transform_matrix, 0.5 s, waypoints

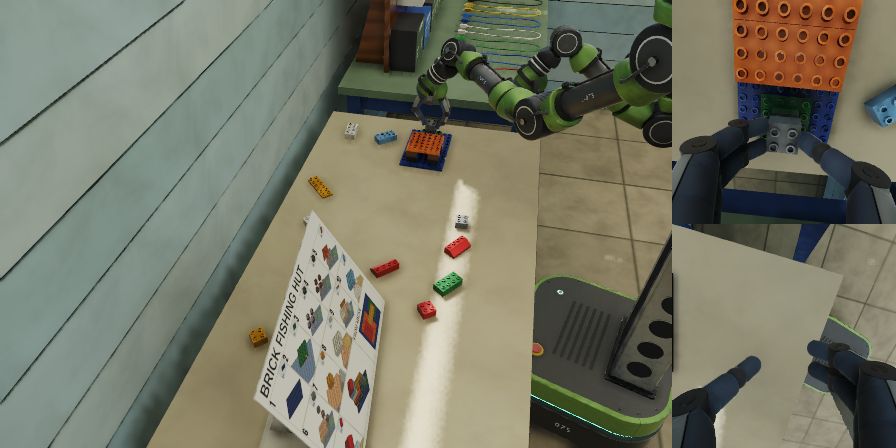R 401 -149 863, 0 0 -100, -81 -59 0, 45, tips 0 -31 145, 12 31 146, -12 31 146. L 657 -92 804, -5 -1 -100, 97 25 -5, 26, tips 0 21 144, 12 -22 146, -12 -22 146. Base. Camera 88 1280 1724, 42 -61 -67, -84 -54 -4
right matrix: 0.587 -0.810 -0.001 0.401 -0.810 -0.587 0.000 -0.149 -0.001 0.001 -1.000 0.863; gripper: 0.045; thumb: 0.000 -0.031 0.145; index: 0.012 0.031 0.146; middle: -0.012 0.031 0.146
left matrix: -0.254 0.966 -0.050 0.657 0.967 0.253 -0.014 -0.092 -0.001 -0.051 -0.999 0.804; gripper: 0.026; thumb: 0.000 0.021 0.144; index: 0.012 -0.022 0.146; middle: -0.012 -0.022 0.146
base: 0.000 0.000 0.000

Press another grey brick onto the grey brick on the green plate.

right index: 0.012 0.030 0.146; middle: -0.012 0.030 0.146
left matrix: -0.254 0.966 -0.048 0.655 0.967 0.254 -0.001 -0.092 0.011 -0.046 -0.999 0.797; gripper: 0.011; thumb: 0.000 0.002 0.136; index: 0.012 -0.004 0.140; middle: -0.012 -0.004 0.140
